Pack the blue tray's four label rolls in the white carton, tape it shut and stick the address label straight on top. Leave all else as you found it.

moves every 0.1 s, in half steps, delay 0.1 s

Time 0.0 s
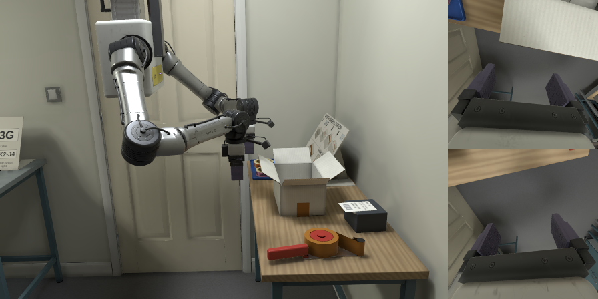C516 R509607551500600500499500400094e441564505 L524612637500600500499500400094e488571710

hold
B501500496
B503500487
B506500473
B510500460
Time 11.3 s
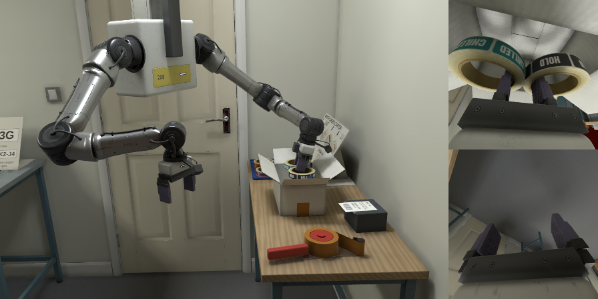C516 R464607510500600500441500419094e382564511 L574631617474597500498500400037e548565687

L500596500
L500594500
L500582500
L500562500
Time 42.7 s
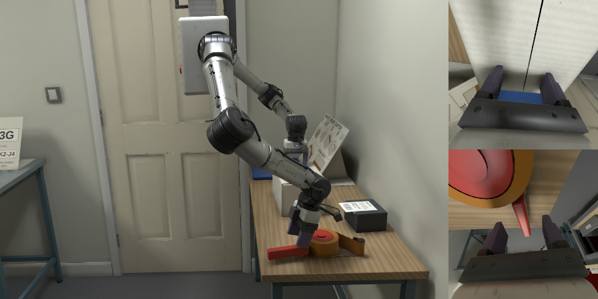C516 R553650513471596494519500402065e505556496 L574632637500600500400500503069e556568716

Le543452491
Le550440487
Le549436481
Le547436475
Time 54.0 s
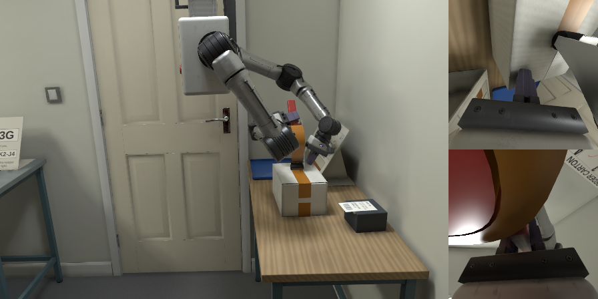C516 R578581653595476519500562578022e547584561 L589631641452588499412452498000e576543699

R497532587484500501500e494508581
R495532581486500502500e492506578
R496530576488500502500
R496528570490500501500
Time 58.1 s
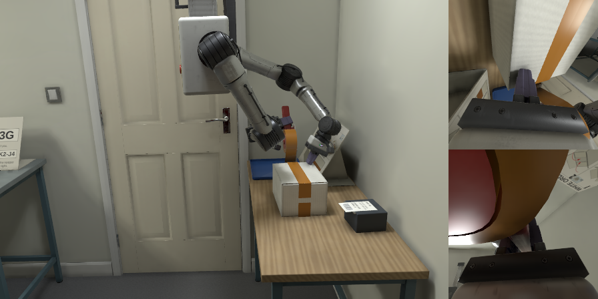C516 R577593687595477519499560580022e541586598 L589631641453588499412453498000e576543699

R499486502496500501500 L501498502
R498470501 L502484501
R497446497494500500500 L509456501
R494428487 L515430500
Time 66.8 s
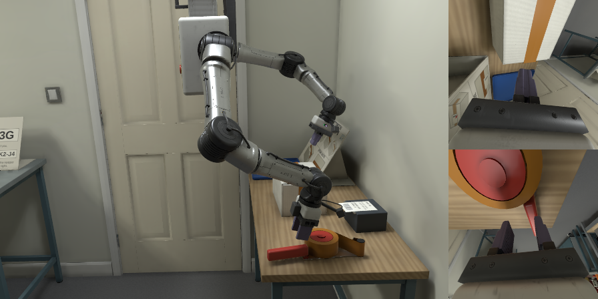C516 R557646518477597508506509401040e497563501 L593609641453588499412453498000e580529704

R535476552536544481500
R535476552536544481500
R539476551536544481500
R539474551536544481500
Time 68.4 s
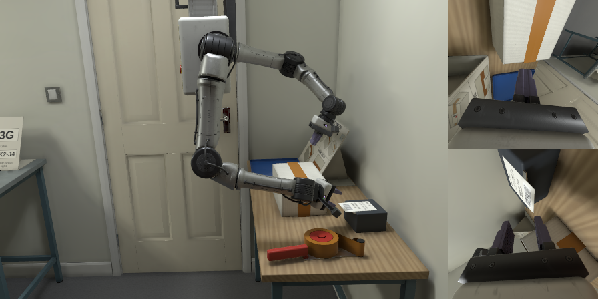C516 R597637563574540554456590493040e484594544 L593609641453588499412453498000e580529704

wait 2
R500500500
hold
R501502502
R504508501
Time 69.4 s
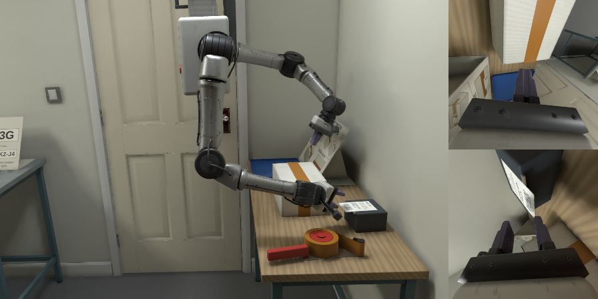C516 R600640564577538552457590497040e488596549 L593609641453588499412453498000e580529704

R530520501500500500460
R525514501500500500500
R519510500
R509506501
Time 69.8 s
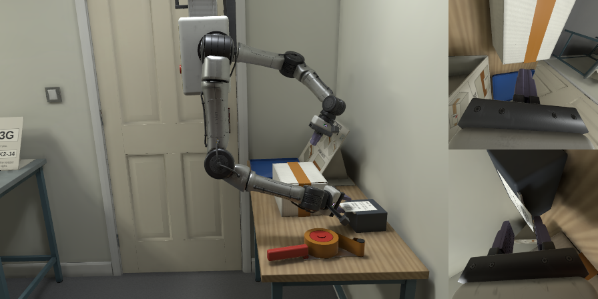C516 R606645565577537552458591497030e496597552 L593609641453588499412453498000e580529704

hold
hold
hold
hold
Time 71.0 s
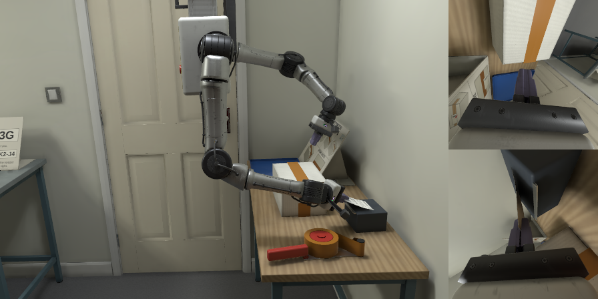C516 R605637565577537552458591497000e492596548 L593609641453588499412453498000e580529704

R487430512500480500500
R487428521500468500500
R486426529500458500500
R480430537502450499500
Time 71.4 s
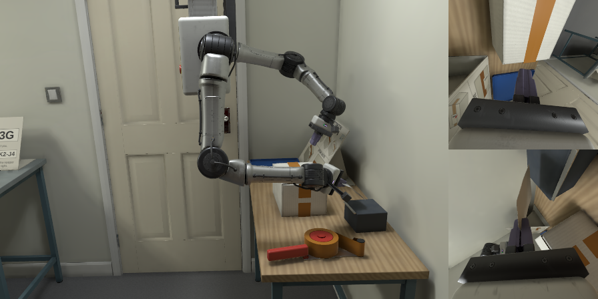C516 R603622568569538562458590491000e490593539 L593609641453588499412453498000e580529704

R470442545502446499500
R461458552500446500500
R451476559500446500500
R443490566502444499500
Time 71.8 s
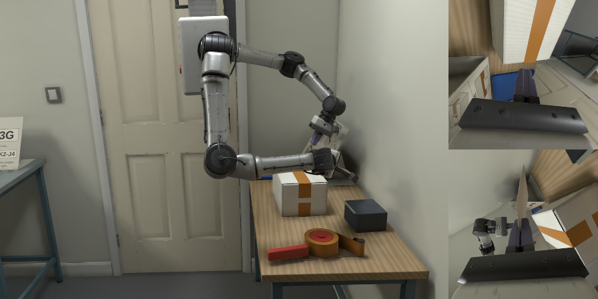C516 R596610577541538583464590477000e496588529 L593609641453588499412453498000e580529704

R437500567502444499500
R433504569500446500500
R433504569500446500500
R434504566502446499500
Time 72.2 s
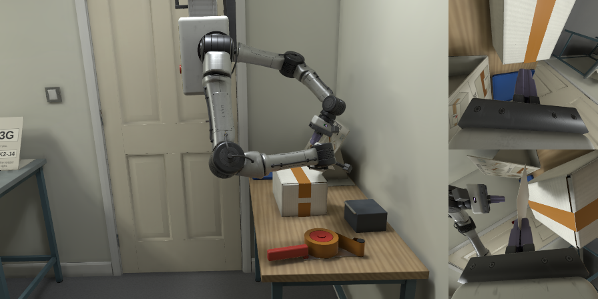C516 R583609591506538592476590465000e501587528 L593609641453588499412453498000e580529704

R436504565502446499500
R438504563500448500500
R446504554500454500500
R455504543500462500500
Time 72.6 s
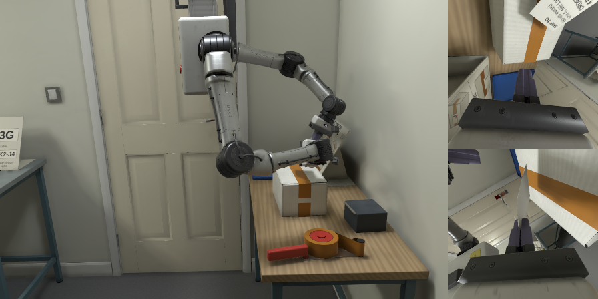C516 R569610604471537588491591459000e508588531 L593609641453588499412453498000e580529704

R470502530500474500500
R482502518500484500500
R492502507
R499500502
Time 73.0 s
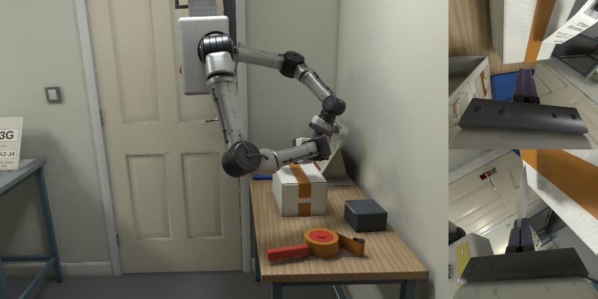C516 R562610611453538580500591457000e513589534 L593609641453588499412453498000e580529704

hold
hold
R499512498500498500500 L493504496500496500500
R498524499 L483508493500490500500
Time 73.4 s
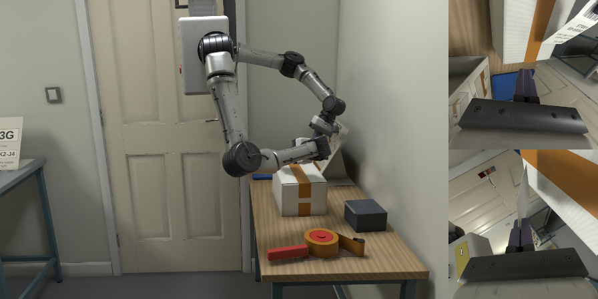C516 R562610612453538580500591458000e513589534 L593609641453588499412453498000e580529704

R497532497496498501500 L466514485501482502500
R499538496492498500500 L452520479499474502500
R501540491481498500500 L441524472499468502500
R500538487470500499500 L439526471499466502500e493516512
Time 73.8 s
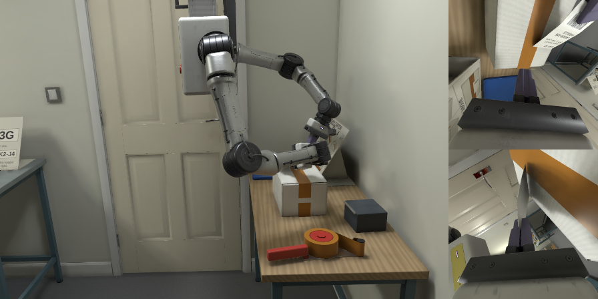C516 R562617611451539578501589455000e513589535 L586612638453588493413452487000e579532706

R500534487464500498500 L436526469499466502500
R501530489466500498500e510498499 L436526469499464502500
R500522494473500500500 L437526471499464502500
R499514496481500500500 L439528473499466502500
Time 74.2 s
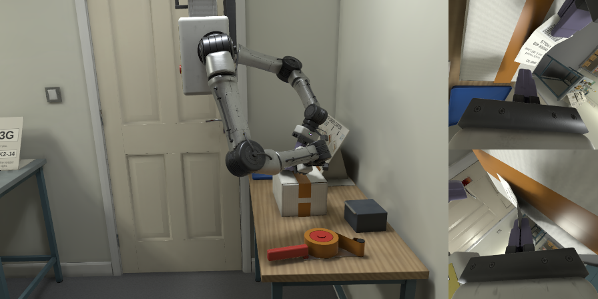C516 R562624608452557567502577436000e516589534 L573618631455587481420451466000e578535709

L451528475498474501500
L465530481500482500500
L482536489500488500500e494520487
L494536494
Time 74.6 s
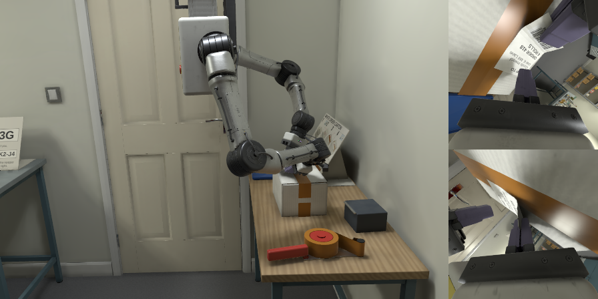C516 R562626608452562562502571430000e517588534 L562624626459587472429450451000e576540708

L499534496
L499528498
hold
R500502500500500500514 L500508500
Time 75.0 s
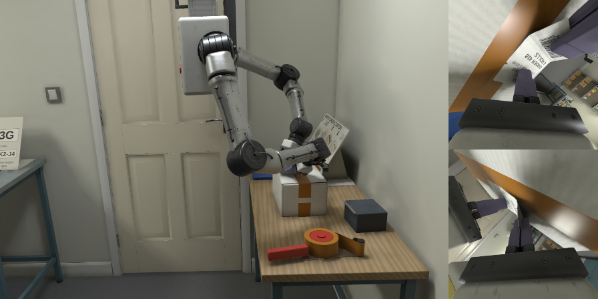C516 R562626608452562562502571430000e517588534 L561630625459586470430450449000e574545706

hold
hold
R500498500
hold
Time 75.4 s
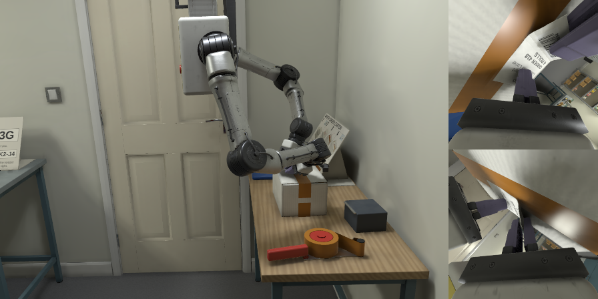C516 R562626608452562562502571430012e517588535 L561630625459586470430450449000e574545706

hold
hold
hold
R499496490
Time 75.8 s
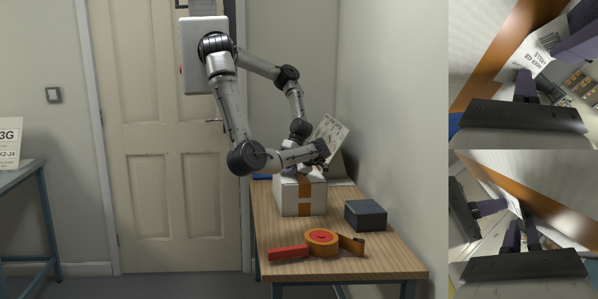C516 R562626608452562562502571430014e517588534 L561630625459586470430450449000e574545706

R500490479
R500484466
R500480460500500500540
R501476448500500500540
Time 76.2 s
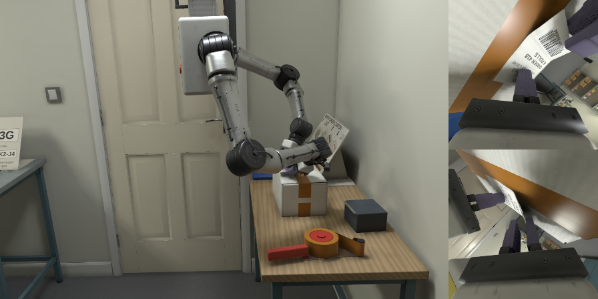C516 R562623602452562562502571429014e516586530 L561630625459586470430450449000e574545706

R500470437500500500540 L500506500
R500466425500500500540 L501492496
R502462418501500502540 L500478487
R502458411501500502540 L501474462
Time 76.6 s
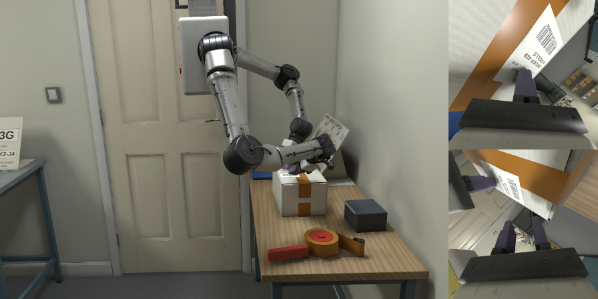C516 R562617589452562562502571430037e514582522 L561629625460587470430450449000e575544706

R502460411500500500540 L502488445e506498452
R500464418500500500540 L501514454e499512454
R500468431500500500535 L500534479
R501478454 L499528498
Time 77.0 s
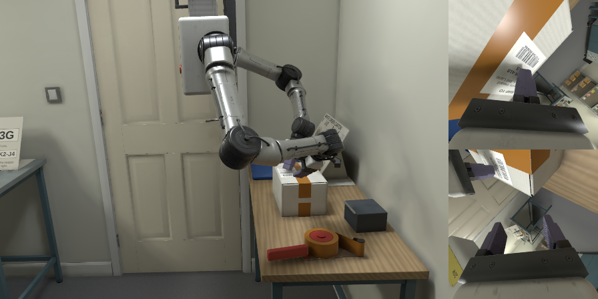C516 R562608569452562562501571430077e510570508 L561630616459587471430450449000e575546698

R499486471
R500494485
L498506501
L500492500
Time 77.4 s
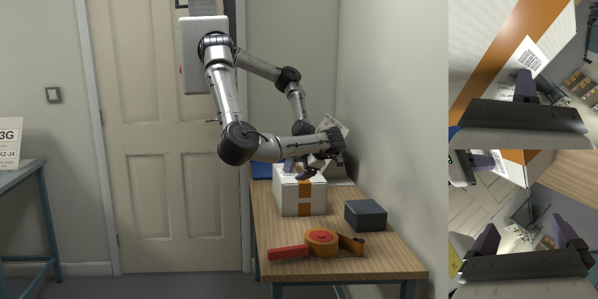C516 R563606565452562562501571430094e510568506 L561630616459586470430450449000e575546698

L500478492
L500474466
L502486445
L501514454
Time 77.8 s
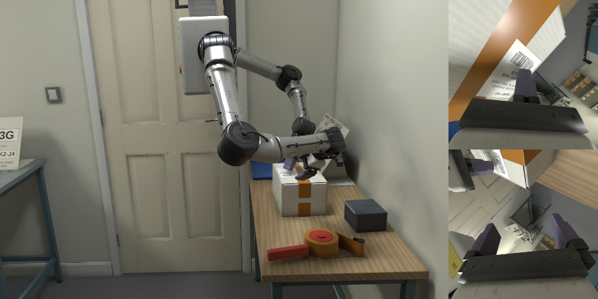C516 R563606566452562562501571430094e510568506 L562627609460587470430450449000e575545693

L500534479e489522472
L499528498
hold
hold
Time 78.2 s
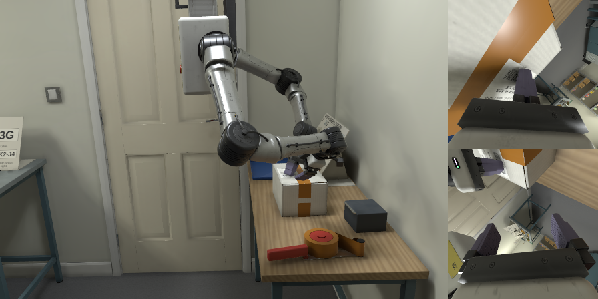C516 R563606566452562562501571430094e510568506 L562630607459586470430450449000e574548689

hold
L500496500
L501480504500500500540
L503458518500500500540
L507442538500500500540
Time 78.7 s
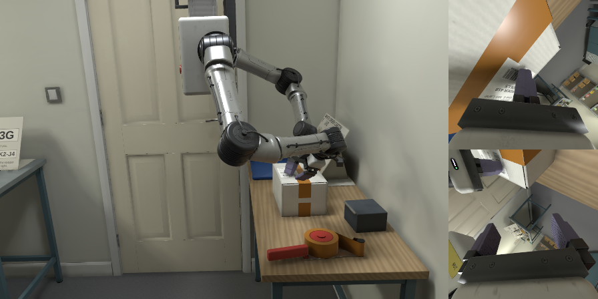C516 R563606565452562562501571430094e510568506 L561629607459586471430450449000e575547690

L513438563500500500540e520444567
L515440583500500500540e515442583
L517442595500500500540e506444594
L517442595501500502540
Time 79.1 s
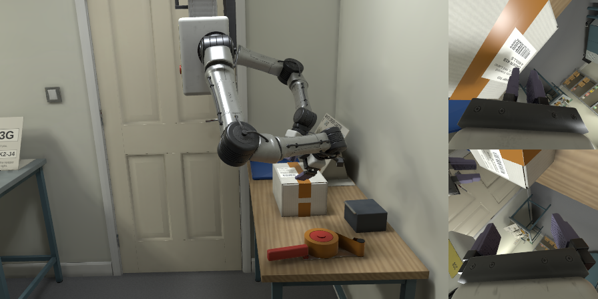C516 R563606565452562562501571430094e510568506 L564616619460587470430450449022e578536704

L517446589501500502540
L516452579500500500540
L511466557500500500540
L505478536501502502536
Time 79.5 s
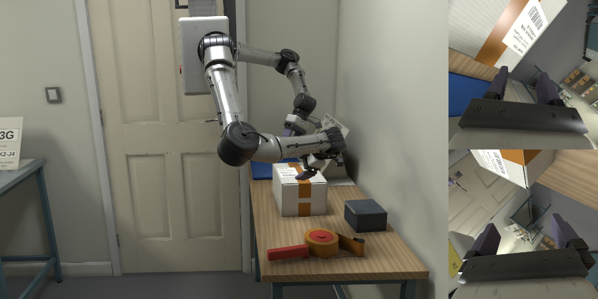C516 R563606565452562562501571430094e510568506 L567605638460587470430450449058e577526723

L503490516
L502498506500500500500
hold
hold
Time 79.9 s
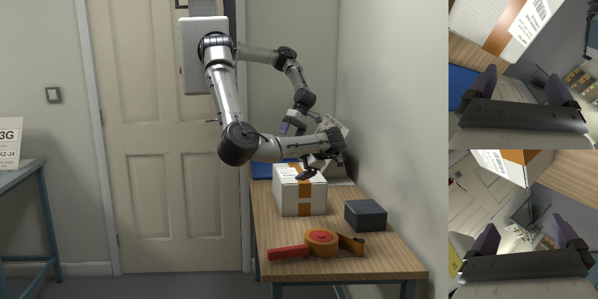C516 R563606565452562562501571430094e510568506 L568602643460587470430450449094e575524728

hold
hold
hold
hold
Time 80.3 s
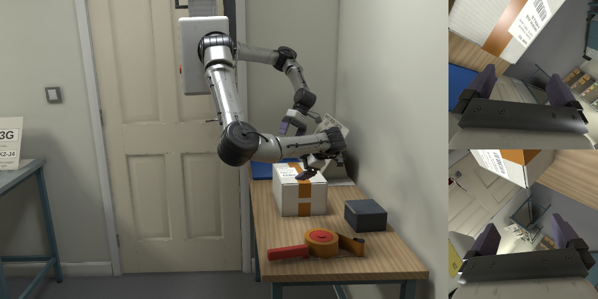C516 R563606565452562562501571430094e510568506 L568602643460587470430450449094e575524728

hold
hold
hold
hold
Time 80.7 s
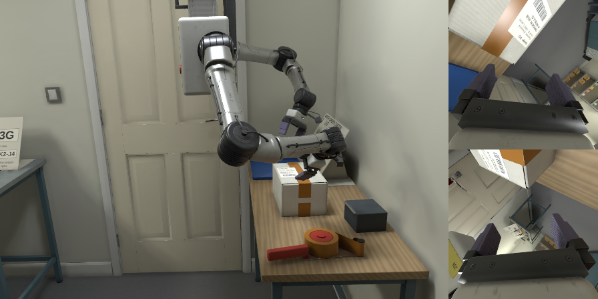C516 R563606565452562562501571430094e510568506 L568602643460587470430450449094e575524728

done
